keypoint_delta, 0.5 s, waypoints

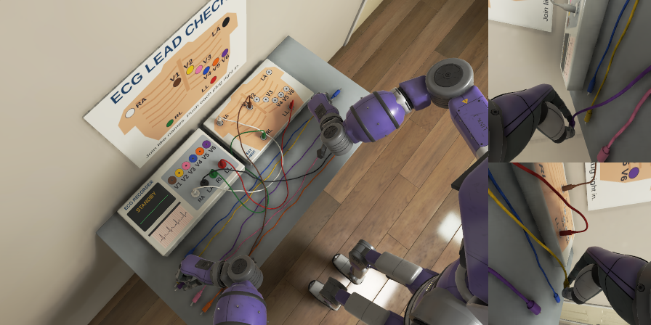R 259 995 498, 49 68 55, -69 -8 72, 1, tips 14 35 124, 16 58 125, 7 45 63, -10 43 56. L -178 998 -49, -52 68 -52, 76 8 -65, 1, tips 9 -35 124, 16 -56 125, 7 -45 63, -10 -43 56. Base. Camera 1054, -1 96 29, 100 1 0

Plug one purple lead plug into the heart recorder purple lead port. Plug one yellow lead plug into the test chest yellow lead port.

R474419530448549457455550451t501508498i501491497m500500500r500500500 L489408569541549552546550545t503491498i502508497m500500500r500501501 B500500500
